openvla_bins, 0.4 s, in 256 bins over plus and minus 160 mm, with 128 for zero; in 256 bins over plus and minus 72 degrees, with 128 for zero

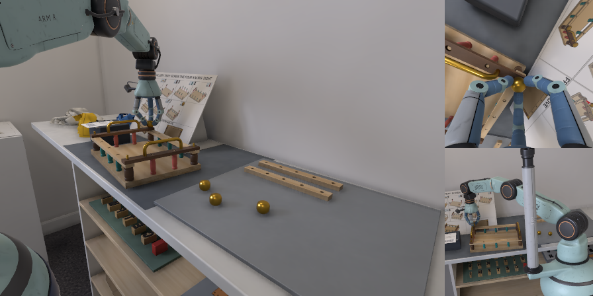R -266 -98 931, -2 95 31, 78 -17 60, 21, tips 0 -19 146, 16 9 146, -17 9 146. Base. Camera 284, 3 -95 -30

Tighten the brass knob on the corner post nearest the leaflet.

128 128 127 125 209 154 12 128 128 128 128 128 128 128 128 128 128 128 128
